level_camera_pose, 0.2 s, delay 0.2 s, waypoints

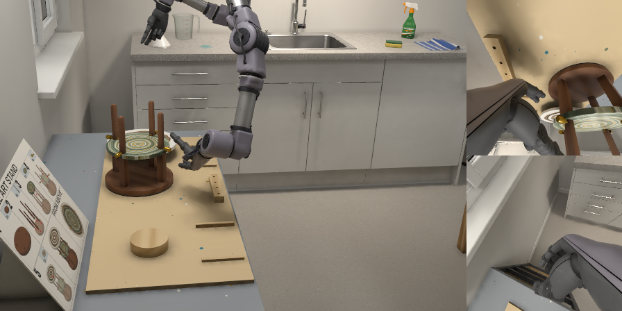R -351 486 2330, -36 65 -67, -19 65 74, 27, tips 16 26 124, 22 68 126, 5 67 125, -11 40 66, -27 38 59. L -149 679 1615, -70 -6 71, -24 -92 -32, 96, tips 15 12 123, 26 -106 124, 5 -106 125, -11 -40 66, -27 -38 59. Base. Camera 1629, 1 39 92, 100 -3 0
R412622832464565433481565574027t500500500i500500500m500500500r500500500l500500500 L463670654430494571476408468096t500500500i500500500m500500500r500500500l500500500 B500500500

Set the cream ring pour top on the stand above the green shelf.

R405652825476552418494584555027
